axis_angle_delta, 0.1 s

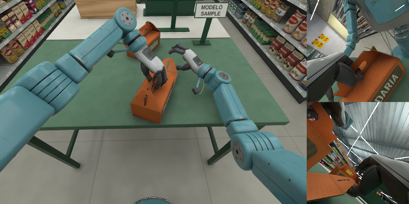R 725 -93 78, 62 63 -46, 35 31 89, 53, tips 15 12 125, 21 80 125, 4 81 125. L 548 -4 91, -6 -10 -99, 54 83 -12, 0, tips 16 -42 122, 19 -56 124, 4 -54 123. Base. Head 0 53. Camera 178 0 468, 61 0 -79, 0 -100 0

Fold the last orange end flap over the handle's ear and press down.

right position: -1.1 0.3 2.2; rotation: 0.82 -0.21 0.53 7.5; gripper: 5.2; thumb: 0.1 0.1 0.0; index: 0.0 0.0 0.0; middle: 0.0 0.0 -0.1
left position: 0.0 0.0 -0.8; rotation: 0.92 -0.37 -0.12 0.5; thumb: 0.2 -2.4 -1.2; index: 0.0 1.6 -0.7; middle: 0.1 0.6 -0.3
base: 0.0 0.0 0.0
